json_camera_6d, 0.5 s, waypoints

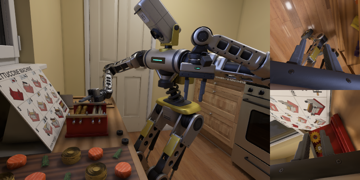R -276 74 848, -49 27 -83, 12 96 25, 23. L 211 26 589, -5 97 22, -95 -11 29, 40. Base. Camera 341, 5 -97 -22
{"right": {"position": [-0.276, 0.074, 0.848], "rotation": [-0.865, -0.023, 0.501, 0.117, 0.962, 0.247], "gripper": 0.023}, "left": {"position": [0.211, 0.026, 0.589], "rotation": [-0.303, 0.194, -0.933, -0.951, -0.115, 0.286], "gripper": 0.040}, "base": [0.000, 0.000, 0.000]}

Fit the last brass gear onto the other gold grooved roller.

{"right": {"position": [-0.272, 0.080, 0.823], "rotation": [-0.865, -0.021, 0.502, 0.122, 0.960, 0.251], "gripper": 0.000}, "left": {"position": [0.211, 0.026, 0.589], "rotation": [-0.303, 0.194, -0.933, -0.951, -0.115, 0.286], "gripper": 0.040}, "base": [0.000, 0.000, 0.000]}
